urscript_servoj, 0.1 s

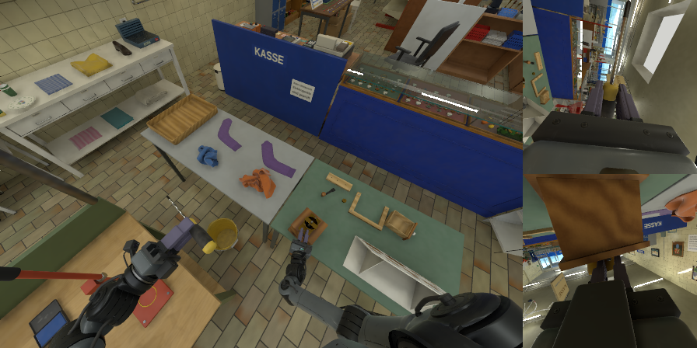R joints -10 -3 -27 49 72 7 -136, 329 -323 130, 67 -69 -26, 72 70 0, 17. L joints 41 73 -77 133 16 13 -32, 407 84 613, 42 -90 9, -3 8 100, 27. Torso joints 758. Base. Camera 222 -29 1056, 48 -22 -85, -42 -91 0
servoj([-0.1769, -0.0439, -0.4643, 0.8623, 1.2505, 0.1273, -2.3735]) # right
rq_move(209) # right
servoj([0.7160, 1.2812, -1.3507, 2.3231, 0.2758, 0.2254, -0.5657]) # left
rq_move(183) # left
set_torso([0.758])
set_base([0.000, 0.000, 0.0000])

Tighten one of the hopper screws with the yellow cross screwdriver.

servoj([-0.1961, -0.0367, -0.4753, 0.8999, 1.2583, 0.1175, -2.3891]) # right
servoj([0.7175, 1.2467, -1.3557, 2.3088, 0.2502, 0.1955, -0.5843]) # left
rq_move(255) # left
set_base([0.000, 0.000, -0.0002])
